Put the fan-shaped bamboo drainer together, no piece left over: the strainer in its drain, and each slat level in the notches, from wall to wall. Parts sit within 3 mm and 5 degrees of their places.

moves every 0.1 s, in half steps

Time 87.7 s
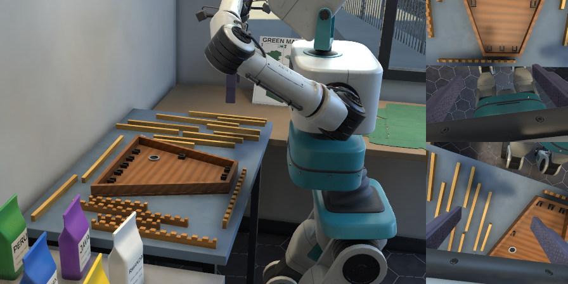C523 R520629689500600500495500400128e572562743 L514625629500600500505500600128e510576556

hold
B503500494
B510500480
B517500467
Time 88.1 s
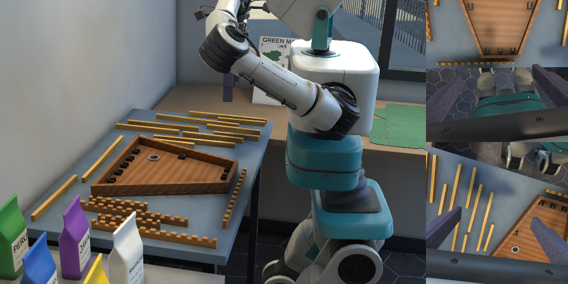C523 R520629692500600500491500400128e574562744 L512625632500600500509500600128e506576558

B519499463
B514499472
B506500488
hold
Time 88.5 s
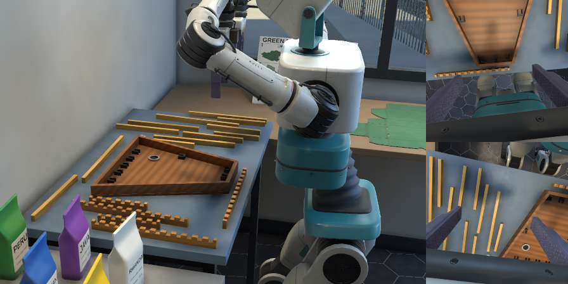C523 R519629698500600500484500401128e577562746 L507625638500600500516500599128e495576566

hold
hold
hold
hold
hold
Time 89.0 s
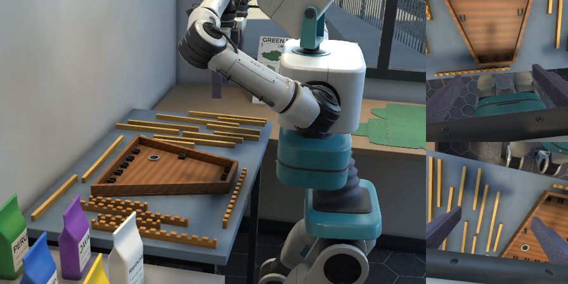C523 R519629697500600500484500401128e577562745 L507625637500600500515500599128e495576566

hold
R499500504500502500500
R497498515500504502500
R498498527499508504500
R499498539499512504500e528516516
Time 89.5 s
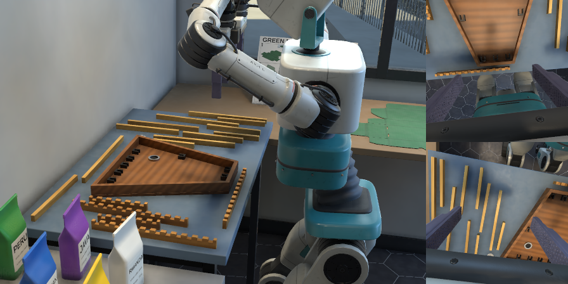C523 R519629700498600500481499402128e579563747 L507625637500600500515500599128e495576566

R497500550499514506500e535520517
R499500558497516507500e540530524
R503504565496518507500e544540529
R504512569496518507500e542546529
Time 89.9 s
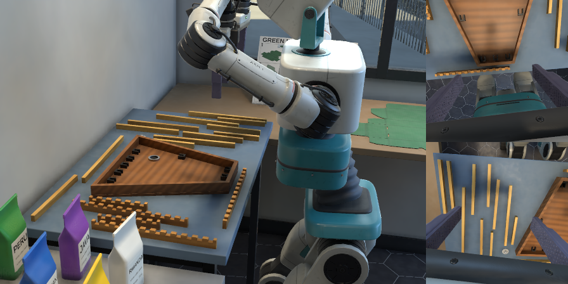C523 R519629713493600497469495405128e588570753 L507625638500600500515500599128e495576566

R506520570495518505500e538554530
R510528568495518503500e534564533
R508536562492516502500e528572533
R506546552492514500500e519576530
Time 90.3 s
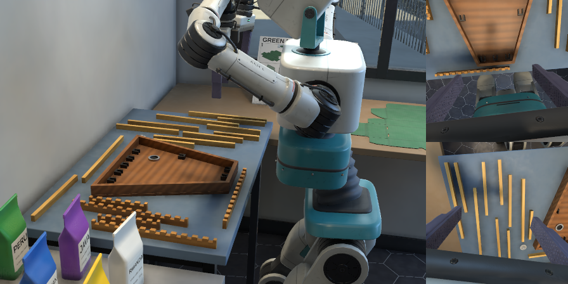C523 R520635727489599492457489410128e595585760 L507625638500600500515500599128e495576566

R503554540492510500500e511582528
R500560529491504498500e498582525
R493564516493500496500e483580523
R486564503495496495500e470578519
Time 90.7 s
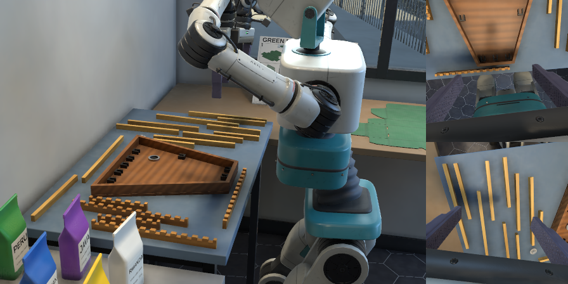C523 R520648734490598485454482413128e595603766 L507625638500600500515500599128e495576566

R482562492499492494500e458576516
R477556483501488496500e449572510
R474552477503484495500e442560505 Le500500500
R471544474505482497500e439546502
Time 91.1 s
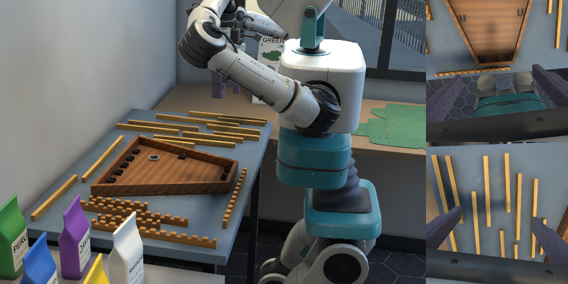C523 R516661731496599484460483410128e585618768 L507625638500600500515500599128e495576566

R466538469510480498500e432538499
R470532470510480498500e435526495
R473524473510482498500e439518492
R477518479512484499500e444510490
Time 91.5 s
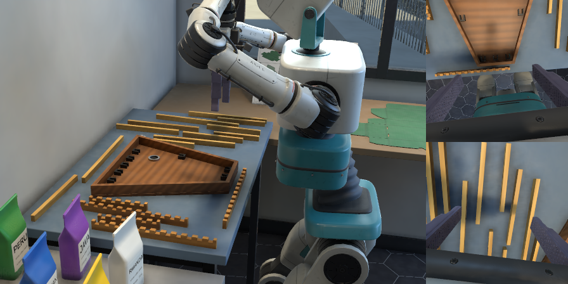C523 R509668724500600491474491404128e570625767 L507625638500600500515500599128e495576566

R477512483512486499500e457504493
R482508486510490500500e463502492
R487506487506492501500e472502494
R490504492504494501500e483498496
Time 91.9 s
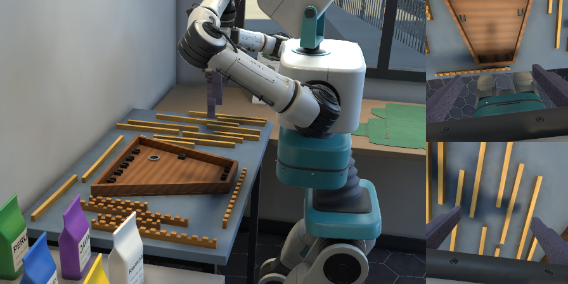C523 R505670721500600498482498402128e561626766 L507625638500600500515500599128e495576566

R493500497502496501500
R498500499
hold
hold
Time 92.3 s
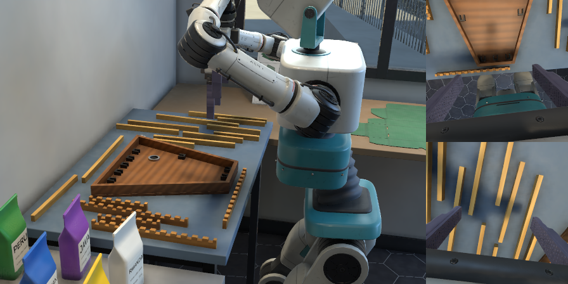C523 R504670720500600500484500401128e560625765 L507625638500600500515500599128e495576566

R498500499500502500460 L498502499500500500460
R485502497500506500460 L491508490500500500460
R466504494500514500460 L480520478500500500460
R435508486500530500500e442498479 L460536460500502500500
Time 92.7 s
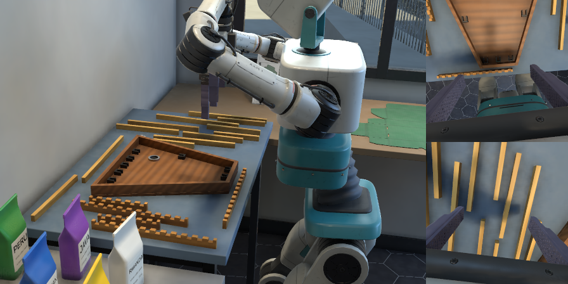C523 R499671719500600499476500403109e557626764 L504628634500600500516500599109e495578563

R408510482502544500460e426482474 L444550445500504500460
R393512482502554500460e418486464 L438558436500504500460
R389512483500562502460 L436560435500504500460
R389512481500566502467 L436558435500504500467
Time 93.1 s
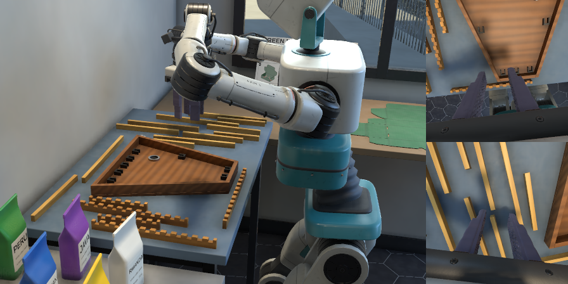C523 R475674715501600500438501422030e539624756 L490641620500600501519499598030e493589549

R389514481500566502500 L436560435
R390516478500562502500 L433560433498504500500
R395516481501556504500 L434560435e514538447
R410518484501546504500 L436560435500504502500e518534453
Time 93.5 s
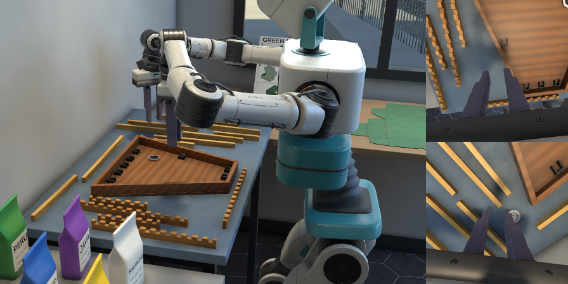C523 R452677711501600500410501457026e521624741 L476654606501600500521500598027e495600536

R429520488500534502500 L435560433500504502500e518538455
R457522493500520502500 L435560433499504502500e516536463
R479520497501508504500 L434560435498504500500e516528470
R494514499 L437560439500504500500
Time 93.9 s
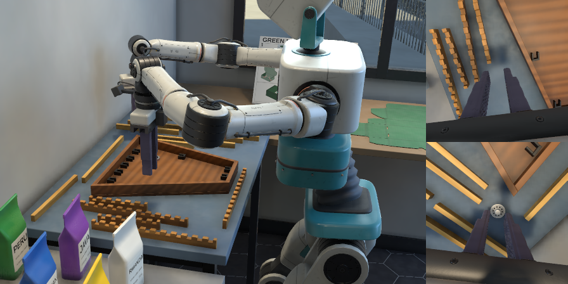C523 R444681710500600500405500469026e515624732 L461668591501600500525500597027e498607527

R498504500 L441558442500504502500
R500500500500502500500 L451554450
L463546463499502502500
L477534479
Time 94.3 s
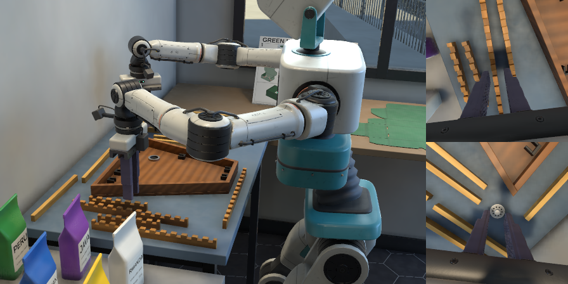C523 R444681710500600500405500470026e515625732 L452679581500600500527500596027e500613524

L489524490
hold
hold
hold
hold
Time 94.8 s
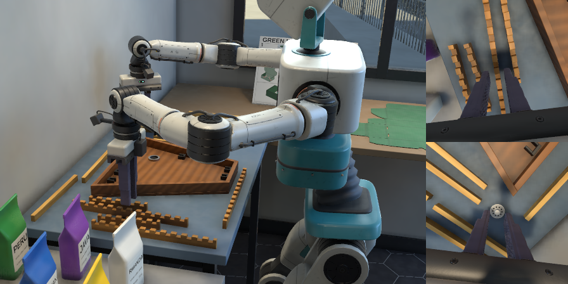C523 R444681710500600500405500470026e515625732 L451681580500600500527500596027e500614524

L500516500
L500532500
L502538500
L500534502
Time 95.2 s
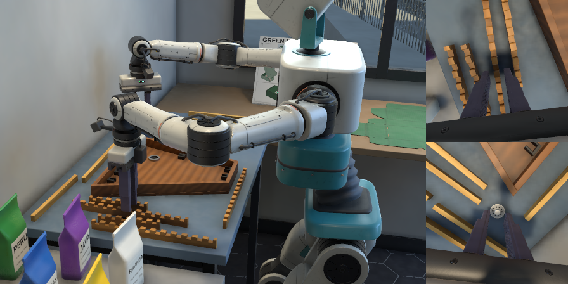C523 R444681710500600500405500470026e515625732 L451687580500600500527500596027e500616524

L500526502
L500516500
L500508500
L500502500
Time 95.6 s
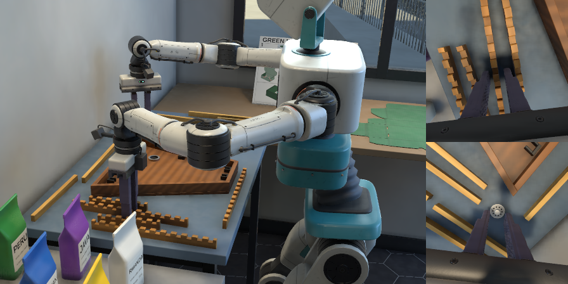C523 R444681710500600500405500470026e515625732 L451691581500600500527500596027e500618524

L500500500
hold
L500500500500500500474
hold
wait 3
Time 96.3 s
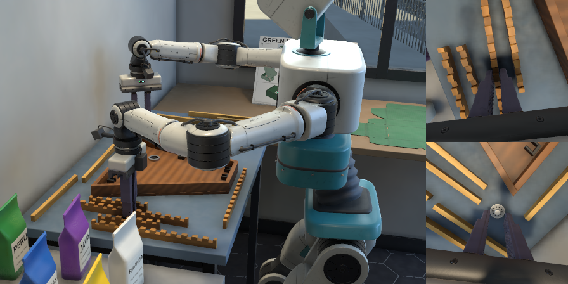C523 R444681710500600500405500470026e515625732 L451691581500600500527500596009e500618524

hold
L500496500
L500484500
L500468502
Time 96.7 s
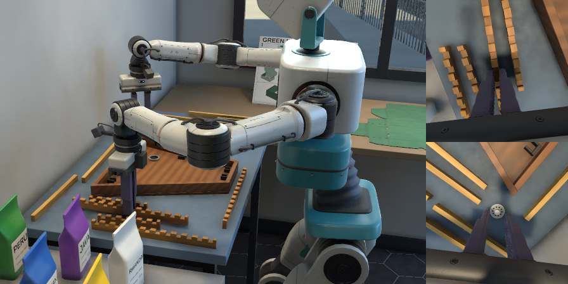C523 R444681710500600500405500470026e515625732 L451688581500600500527500596009e500617524

L505444511
L513426528
L526438558500498498500
L538464584e471480544
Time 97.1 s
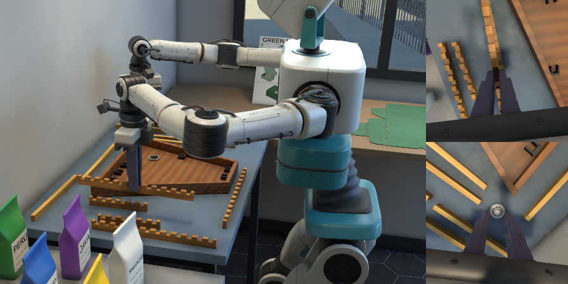C523 R444681710500600500405500470026e515625732 L455675590500600500526500597009e498613527

L543484595499498496500e467484553
L543494597501496496500e468490557
L543500599501496496500e468494565
L545502598501496496500
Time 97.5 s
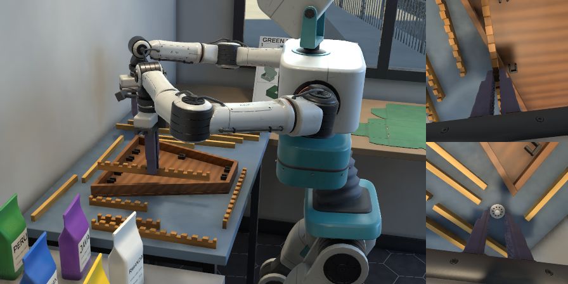C523 R444681710500600501405500470026e515625732 L465674611503600499523500597009e491610540

L543506595500496498500
L539516588500496500500
L528528567
L519536545
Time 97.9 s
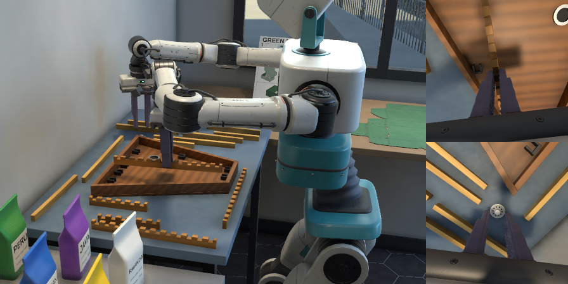C523 R444681710500600500405500470026e515625732 L472679628503600498521501598009e486611555

L509532522
L504522507502500500500
L500512500
hold
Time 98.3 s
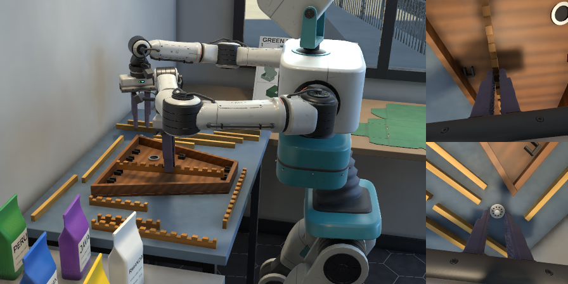C523 R444681710500600500405500469026e515625732 L473683630504600499521500598009e485614557

hold
hold
R498514500 L500502498
R498530500498498500500 L500508498
R500536500 L500514498
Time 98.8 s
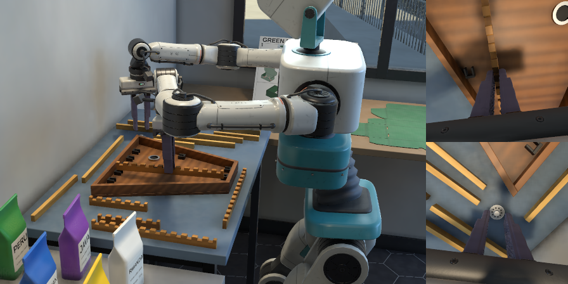C523 R444683710500600500405500469026e515626732 L473683630504600499521500598009e485614557

R500534500 L500516500
R500526500 L498512500
R500516500 L496508501
R500508500 L496508501501500504500
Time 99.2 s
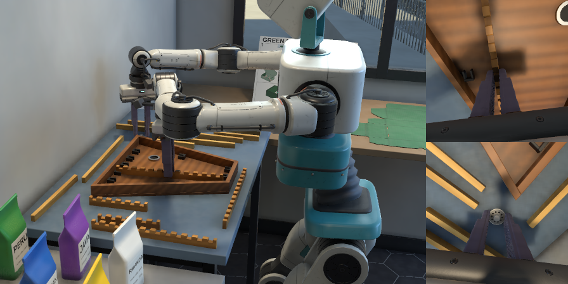C523 R444690710500600499405500469026e516629732 L473687630504600499521500598009e485616557

L500510500501500506500
L498510500
L498508500500500502500
hold
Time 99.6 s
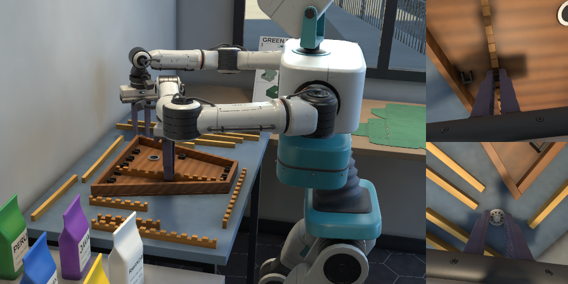C523 R444690710500600500405500469026e516629732 L473689630500600500521500598009e485616556

hold
R500500500500500500474 L498502499500500500510
L498502499500500500507
hold
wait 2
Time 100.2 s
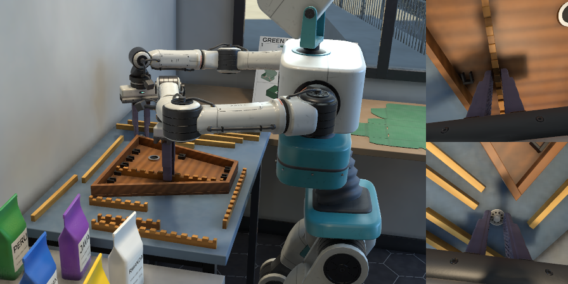C523 R444690710500600500405500469023e516629732 L472689630500600500521500598016e485617556

hold
R500498500 L502498500
R500486500 L502484500
R500470498 L498466499
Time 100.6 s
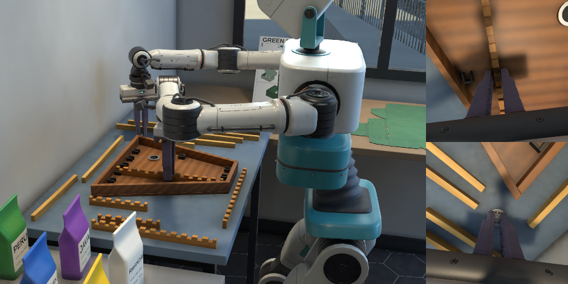C523 R444689710500600500405500469010e516628732 L472688630500600500521500598016e485616556

R503446493500502500500 L489444486
R506430482500504500500 L474432469
R516438453502514500500 L456450442
R525460422502526500500 L439476424500498500500
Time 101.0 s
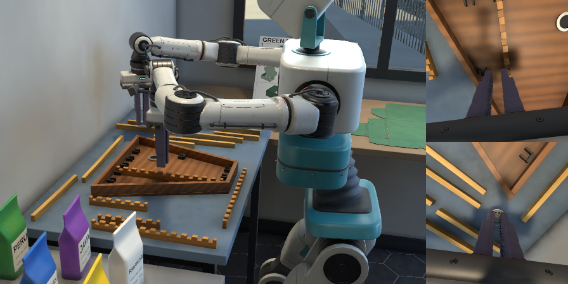C523 R446676705500600500403500474010e515623732 L467676623500600500521500598016e487611550

R530482407500534500500 L431492413e520494444
R532492406498538499500e489504480 L430498411e519498450
R534500406498538499500e486496476 L433504415e516504461
R532506406500538500500e485498471 L434510419e514506470
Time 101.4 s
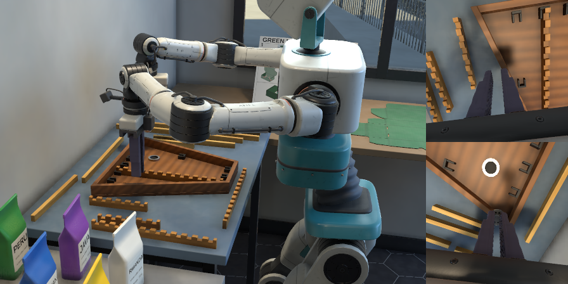C523 R453674684500600500400500501010e512623727 L452675604501600501520499598016e491611540

R528516409500534500500 L445518433
R525528420498528499500 L460524450499498502500
R518538446498516499500 L477526472
R512544471 L491522490
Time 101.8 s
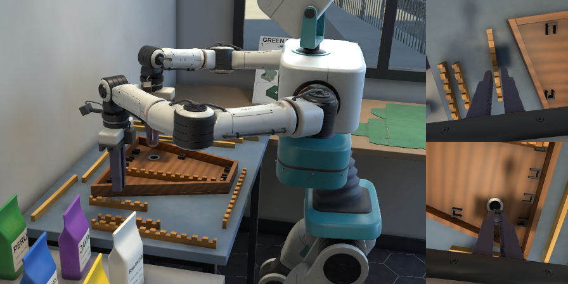C523 R458680667500600500402500521010e509626720 L443680592500600500519500598016e492613536

R505536487 L498512499500500500500
R501524498 L500504500
hold
hold
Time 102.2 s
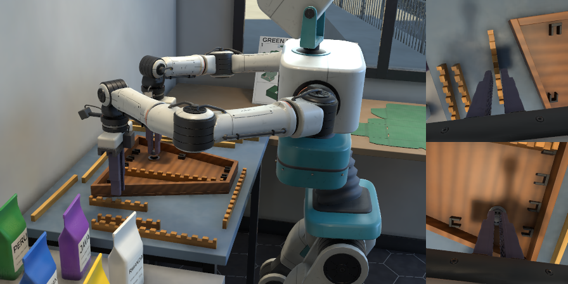C523 R459685666500600500402500521010e510629720 L442681592500600500519500598016e492614536

R500500500
hold
L500502500500500500510
R498502500 L500514500
R498506500 L500530500
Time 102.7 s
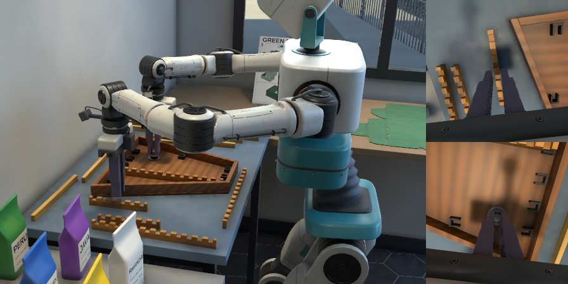C523 R458686666500600500402500521010e510629720 L442683592500600500519500598017e492614536

R500512500 L500538500
R500514500 L500536500
R500512500 L500526500
R500508500 L500516502
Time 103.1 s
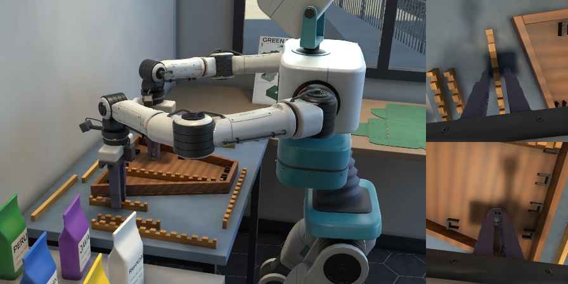C523 R458688666500600500402500521010e510630720 L442690592500600500519500598026e492617536

hold
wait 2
R500500500500500500510 L500500500500500500474
R500500500500500500508
hold
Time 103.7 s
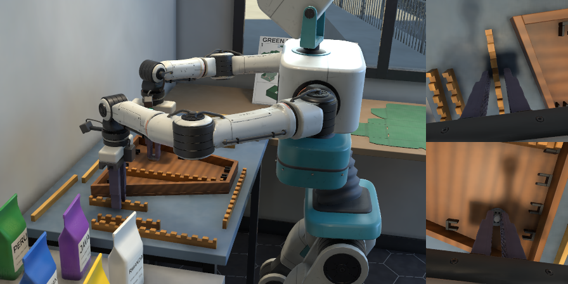C523 R458688666500600500402500521020e510630720 L442691592500600500519500598026e492618536

hold
hold
hold
R500492500
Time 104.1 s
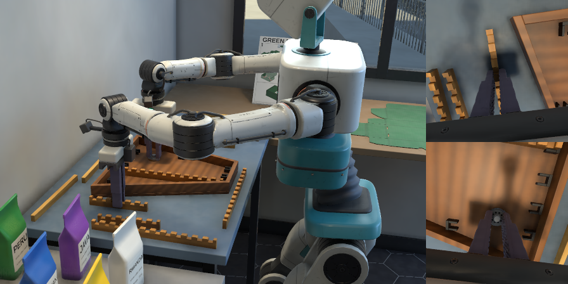C523 R458688666500600500402500521018e510630720 L442691592500600500519500598009e492618536

R500478500
R506458492
R518438481e493464497
R538440462500500498500e493456496
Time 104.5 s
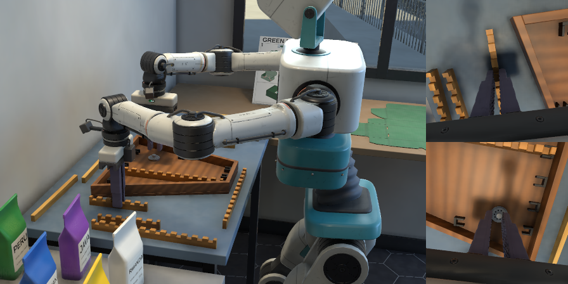C523 R460680664500600500402500521018e509626720 L442691592500600500519500598009e492618536

R562464440501500494500e490462484
R575486425500500492500e488470474
R580496422497500488500 Le500500500
R581498424497500486500 L500492500
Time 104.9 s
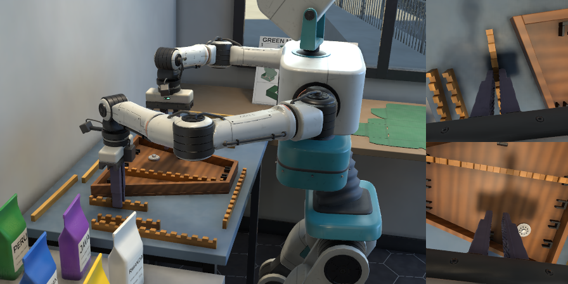C523 R476675649505600499402505521018e507619715 L442691592500600500519500598009e492618536

R580500422497500486500e489492463 L500478500
R580502422497500488500e488486456 L501456504
R578498422498500490500e489494453 L504428516
R579498424496500493500e488504449 L512428542499500496500e486466530
